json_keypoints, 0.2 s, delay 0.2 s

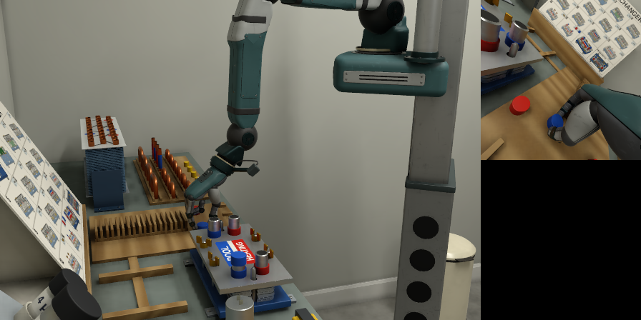R 412 362 17, 0 0 -100, 72 70 0, 12, tips 15 28 124, 15 65 125, 7 44 67. Base. Camera -93 1444 526, 34 -90 -28, -94 -35 0
{"arm": {"points": [411.7, 362.1, 137.5, 400.2, 350.9, 17.5, 423.1, 373.1, 17.4], "thumb": [15.3, 27.5, 124.1], "index": [15.0, 65.2, 125.3], "middle": [6.8, 43.8, 67.1]}, "base": [0.0, 0.0, 0.000]}

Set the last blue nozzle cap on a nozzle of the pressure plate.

{"arm": {"points": [411.8, 361.4, 148.3, 404.6, 354.3, 28.3, 419.0, 368.2, 28.3], "thumb": [16.1, 39.1, 121.3], "index": [16.9, 54.5, 122.5], "middle": [6.8, 43.8, 64.1]}}
